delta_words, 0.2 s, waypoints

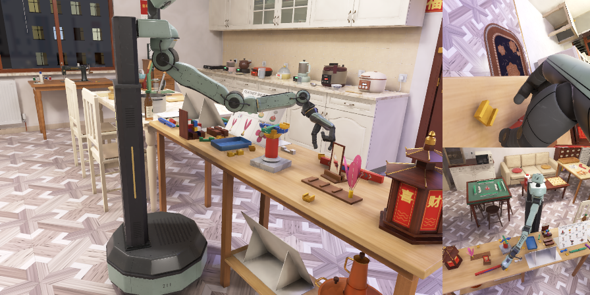R 515 484 1556, -10 93 -36, 96 0 -27, 29, tips 20 23 149, 20 90 150, 8 53 89, -13 48 80. Base. Camera 556, 1 31 95, 100 -2 0

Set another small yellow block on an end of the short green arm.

R right 0 tipaway 0 close 1t500500500i500500500m500500500r500500500
